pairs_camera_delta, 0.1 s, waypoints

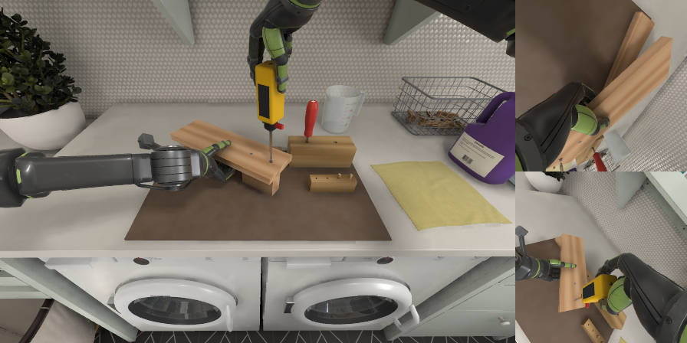R 15 -164 399, -2 74 68, -41 -62 67, 32, tips -3 20 122, 23 64 124, 9 71 125, -11 44 56, -22 42 51. L -86 -63 592, 50 -59 63, 18 -65 -74, 12, tips 15 -32 125, 21 -60 125, 4 -58 124, -12 -55 120, -27 -56 109. Base. Head 0 41. Camera 438, 0 -75 -66

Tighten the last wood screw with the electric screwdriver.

R: position x=+0 y=+2 z=+1 rotation rx=+0.0 ry=+0.0 rz=-0.1 grip=-14 thumb thumb_x=+10 thumb_y=+36 thumb_z=-10 index index_x=-2 index_y=-13 index_z=-5 middle middle_x=-4 middle_y=-18 middle_z=-6 ring ring_x=+1 ring_y=-2 ring_z=+0 little little_x=+0 little_y=+0 little_z=+0 | L: position x=+0 y=+0 z=-1 rotation rx=+0.5 ry=+0.0 rz=+0.5 grip=-12 thumb thumb_x=-2 thumb_y=-24 thumb_z=-9 index index_x=-1 index_y=+23 index_z=-10 middle middle_x=+0 middle_y=+5 middle_z=-3 ring ring_x=+0 ring_y=+3 ring_z=-1 little little_x=+0 little_y=+0 little_z=+0 | base forward=+0 left=+0 turn_left=+0.0 | head pan=-0.2 tilt=+0.0
